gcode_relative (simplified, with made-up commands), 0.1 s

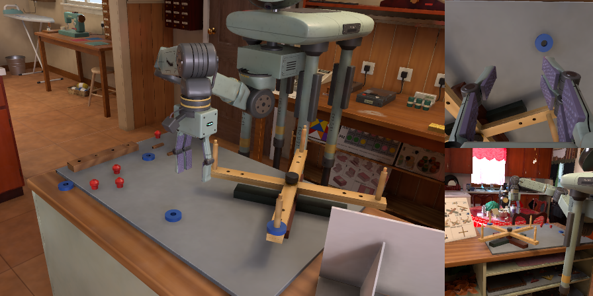R 726 259 167, 1 0 -100, 8 -100 0, 60. Base. Camera 1207 828 556, -64 -65 -41, -72 69 4

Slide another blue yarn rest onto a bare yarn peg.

G91 G1 X4.3 Y-14.2 Z-18.4
